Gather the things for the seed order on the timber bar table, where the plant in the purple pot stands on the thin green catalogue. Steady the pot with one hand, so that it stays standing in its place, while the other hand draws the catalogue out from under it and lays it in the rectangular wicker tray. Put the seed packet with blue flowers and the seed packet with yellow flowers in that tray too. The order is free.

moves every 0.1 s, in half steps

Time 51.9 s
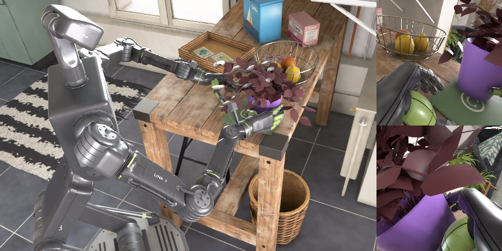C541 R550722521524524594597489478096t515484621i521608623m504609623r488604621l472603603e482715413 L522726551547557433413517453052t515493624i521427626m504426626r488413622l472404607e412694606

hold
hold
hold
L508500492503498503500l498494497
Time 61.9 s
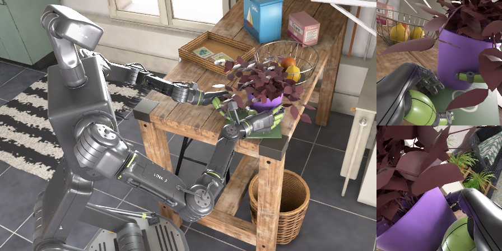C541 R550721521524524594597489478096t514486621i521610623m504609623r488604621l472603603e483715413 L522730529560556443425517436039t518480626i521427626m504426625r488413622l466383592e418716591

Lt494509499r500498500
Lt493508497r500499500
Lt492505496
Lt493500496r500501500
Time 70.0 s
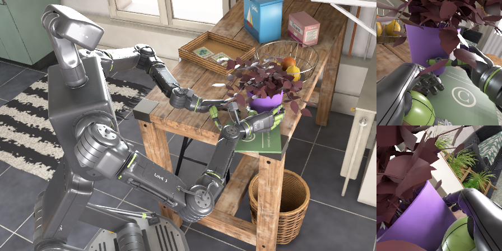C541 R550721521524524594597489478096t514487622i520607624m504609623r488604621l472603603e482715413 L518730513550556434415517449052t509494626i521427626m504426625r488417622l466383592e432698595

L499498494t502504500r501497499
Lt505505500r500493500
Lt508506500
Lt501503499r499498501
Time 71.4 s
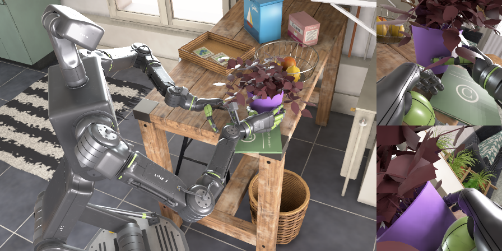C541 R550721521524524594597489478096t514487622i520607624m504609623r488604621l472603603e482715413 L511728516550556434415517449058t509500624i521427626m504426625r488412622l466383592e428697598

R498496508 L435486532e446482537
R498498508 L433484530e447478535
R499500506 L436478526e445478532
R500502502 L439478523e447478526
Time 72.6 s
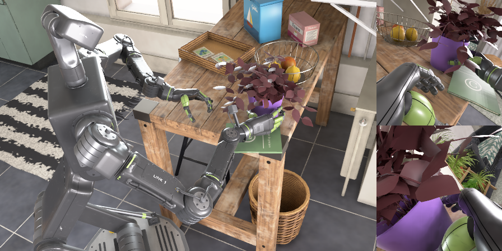C541 R550723519524524594597489478096t514491623i521605624m504607624r488603621l472603603e481716412 L492723525551556434415517449058t509500624i521427626m504426625r488412622l466383592e409690609

R497500497t501507503i500491502
R496498499r500496500
Rm500498500r500497500l500498501
R498498500t500503501i500495501m500499500r500498500l500498501
Rt500501500i500498500m500501500r500501500l500501500
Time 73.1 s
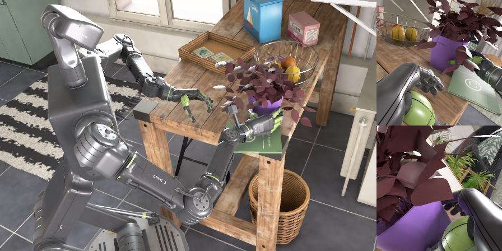C541 R550723519524524594597489478094t515492624i521602625m504600625r488595621l473595607e481716412 L492723525550556434415517449058t509500624i521427626m504426625r488412622l466383592e409690609

Rt500499500i500501500m500502500r500503500l500502499
Rt500497499i500503499m500504500r500505500l500504498
Rt500495498i500505499m500506500r500506500l501504498
Rt500486493i500513493m500513495r500517495l501511493
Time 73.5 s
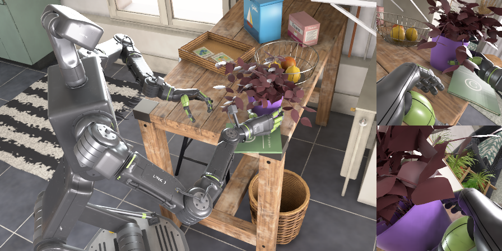C541 R550723519524524594597489478096t515489623i521607624m504605625r488601621l473600604e481716412 L492723525550556434415517449058t509500624i521427626m504426625r488412622l466383592e409690609

Rt500489494i500510494l500515490
Ri500508495r500512496l499512492
Rm500503498
Ri500500499
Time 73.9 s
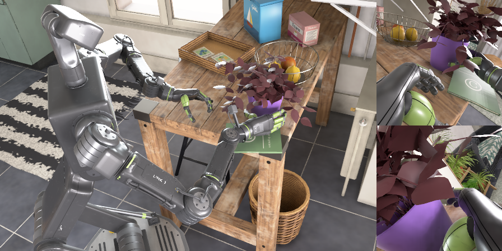C541 R550723519524524594597489478096t515479618i521616618m504615620r488616617l472614595e481716412 L492723525550556434415517449058t509500624i521427626m504426625r488412622l466383592e409690609

hold
R500498500i500498501l500499501
R499498504
R500498508
R503498513
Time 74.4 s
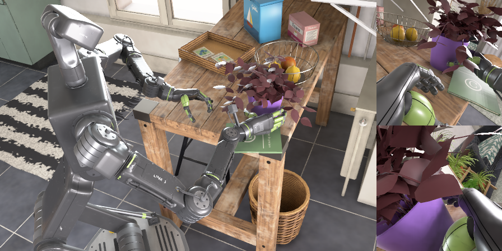C541 R550723521524524594597489478096t515479618i521615619m504615620r488616617l472613596e481716413 L492723525550556434415517449058t509500624i521427626m504426625r488412622l466383592e409690609

R504496519
R503496521
R504496519
R503496515
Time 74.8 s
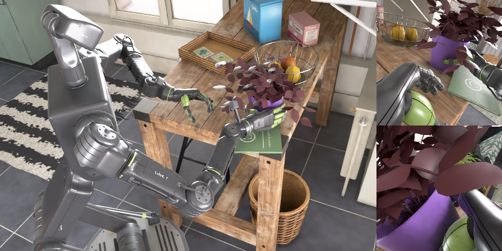C541 R551723526524524594597489478096t515479618i521615619m504615620r488616617l472613596e483716418 L492723525550556434415517449058t509500624i521427626m504426625r488412622l466383592e409690609

R500498508
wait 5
R498498500
hold
hold
Rt500505503m500494503r500493504l500495504
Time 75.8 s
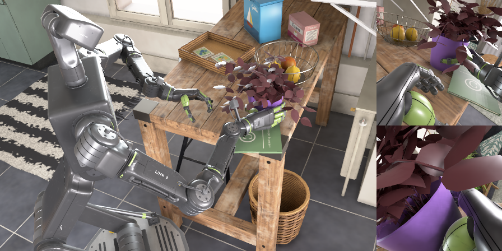C541 R551723526524524594597489478096t515479618i521615619m504615620r488616617l472613596e483716419 L492723525550556434415517449058t509500624i521427626m504426625r488412622l466383592e409690609

Rt500511506m500488505r500487505l500490507
hold
Rt501502501i500498501m500503499r500499501l500498501
Rt501501499i500494502m500503498
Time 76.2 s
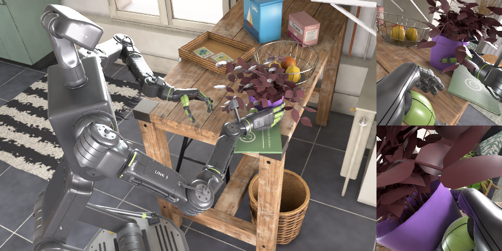C541 R551723526524524594597489478096t514482621i521616619m504610623r488607621l472603603e483716419 L492723525550556434415517449058t509500624i521427626m504426625r488412622l466383592e409690609

Rt501506500i500492503m500501498
Rr500500499
Rt500508502i500493503m500497501r500498501l499501499
Rt500506502
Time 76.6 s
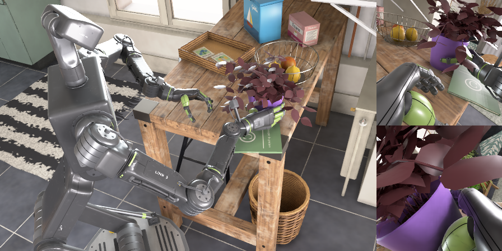C541 R551723526524524594597489478096t515484620i521614619m504610622r488608621l473602603e483716419 L492723525550556434415517449058t509500624i521427626m504426625r488412622l466383592e409690609

Rr500500501
Ri500492504r500498500
R499496498
R497496495
R497496493
R496496489
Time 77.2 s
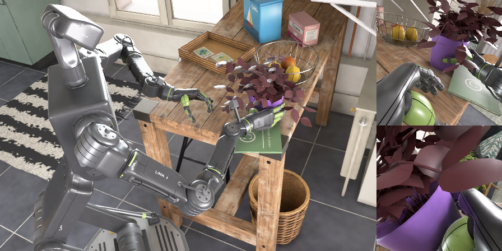C541 R551723526524524594597489478096t515484621i521614620m504609623r488605622l473601604e483716418 L492723525550556434415517449058t509500624i521427626m504426625r488412622l466383592e409690609

R493496484
R494496482
R496498483
R497498485t499504501r500501500
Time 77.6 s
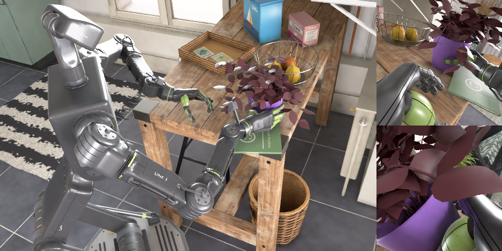C541 R550723523524524594597489478096t515485621i521614620m504609623r488605622l473601604e482716416 L492723525550556434415517449058t509500624i521427626m504426625r488412622l466383592e409690609

R497496487
hold
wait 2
Li500498500
Lt501503500i500490502m500495501r500507499l501502502
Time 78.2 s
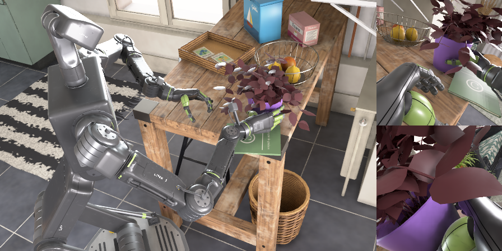C541 R550723522524524594597489478096t515485621i521613620m504609623r488606622l473601604e482716414 L492723525550556434415517449058t509500624i521427626m504426625r488412622l466383592e409690609

Lt503507500i501481502m501484502r500528490l504522513
Lt505511499i502473499m502474501r502545466l510557509
Lt505509499m502473499r503538450l512574479
Li501487497r502519456l508554457
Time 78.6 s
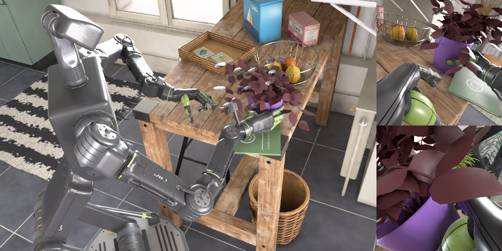C541 R550723522524524594597489478096t515485621i521613620m504609623r488606622l473601604e482716414 L492723525550556434415517449089t513509624i523403627m505407627r488451601l473422606e409690609

Rt498504500i501493502 Ll504523462
Lr500500493
Lt500501500r500500498l501500497
R499498496t499502501i501497502l500501499 Lt500484501i500512501m500511500l500499495
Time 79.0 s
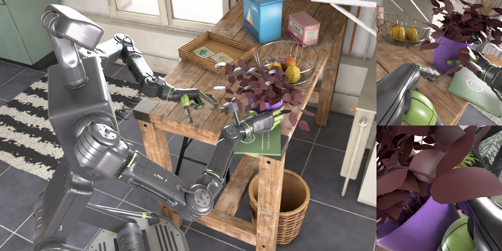C541 R550723522524524594597489478096t514485620i521613620m504609623r488606622l473601604e482716414 L492723525550556434415517449096t515512623i523395624m506394625r490460567l479462564e409690609

Rt500500501i500501500l500500501
Rt500498499i500502499m500502499r500502499l500502499 Lt500486501i500512500m500511500l500500497
Rt500496498i500504497m500505497r500505498l500504498 Li501510500m500512500
Rt500491495i500509493m500511493r500511493l501509494 Lt500494499i500511500m500512500
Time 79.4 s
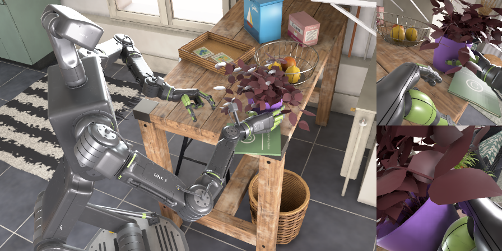C541 R550723522524524594597489478096t515482620i521615619m504610622r488608621l473603603e482716414 L492723525550556434415517449071t515495627i523410625m506408626r490460566l478461560e409690609

R499498498t503490494i500507494m500510494r500514491l499516487 Lt500500498i500511500m500512500
Rt502493496i500504497m500508496l499514489 Lt500493499i500509500m500511500
Rt499497497 Lt500491500i500505500m500505500
Rt498499499 Lt500495500i500501500m500501500
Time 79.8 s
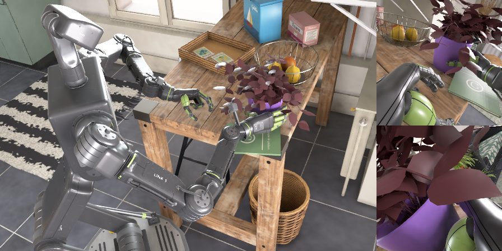C541 R550723522524524594597489478096t517473615i521622614m504621616r488621612l472616593e482716414 L492723525550556434415517449055t515491625i524421626m506421626r490460566l478461560e409690609

Lt500493499i500506499m500506498r500500499l501500499
Lt500497500i500501500m500502500r500499500l501500500
Lt500492499i500505499m500505499r500500499l500500499
Lt500499500i500498500m500498501r500500501l500500501
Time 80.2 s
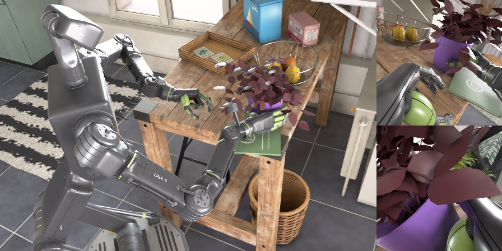C541 R550723522524524594597489478096t515473614i521621614m504621616r487622612l471618591e482716414 L492723525550556434415517449043t515483624i524425625m506424625r490460566l479461559e409690609

Ll500500501
Ll501500500
R497496497
R496496491
R494494482
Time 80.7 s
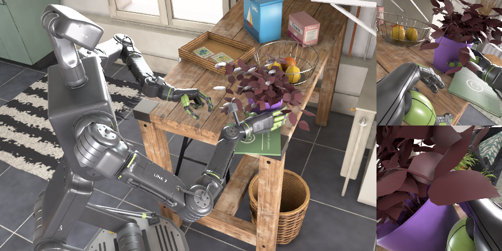C541 R550723521524524594597489478096t515473614i521621614m504621616r487622612l471618591e482715413 L492723525550556434415517449044t515483624i524423625m506423626r490460566l479461560e409690609

R491490469
R488486454
R485484435 L495492478507500497500
R480480411 L488484446516498493500
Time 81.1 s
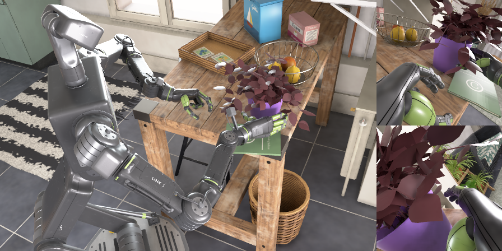C541 R548720511524524594597489478096t515473614i521621614m504621616r487622612l471618591e480713403 L492722523551557435416518450044t515483624i524423625m506423626r490460566l479461560e411691608

R481478397e480456403 L482476418525494491500e592542450
R484480393e480440403 L480472403531494489500e619550423
R492484393e470444411 L488476403534494487500e622550401
R500484393500498500500e463446419 L505484411534494487500e612540391
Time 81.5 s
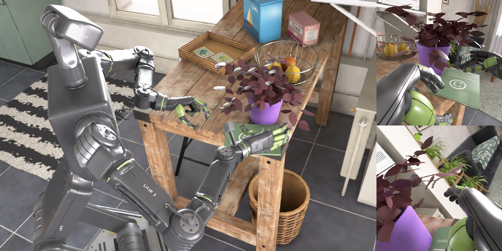C541 R545717488524524594597489478096t515473614i521621614m504621616r488622612l471619591e474702383 L489718505558565451420536453044t515483624i524423625m506423626r490460566l479461560e433701592

R508484395500496500500e459452431 L525494422531494489500e595522395
R516484397500496498500e458460441 L545504432531496489500e576506405
R522486398500496498500e458470453 L557510440533498489500e563496416
R525484401e453492462 L563510443534496487500e554490418
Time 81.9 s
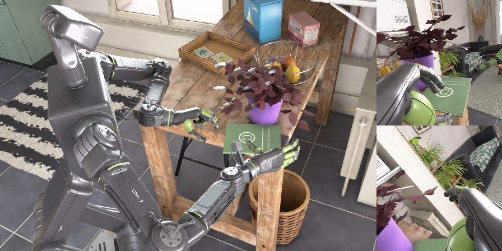C541 R547714468522524594597489480096t515473614i521621614m504621616r488622612l471619591e465693369 L496718491564569467424551460044t515483624i524423625m506423626r490460566l479461560e451704571

R524484405500496500500 L558510444531496489500e545488422
R522486409 L553508449527498488500e535488428
R519488410500498500500e458544496 L552508453527498490500e530488433
R520484406500498498500e467542502 L552510453527498490500e525488430
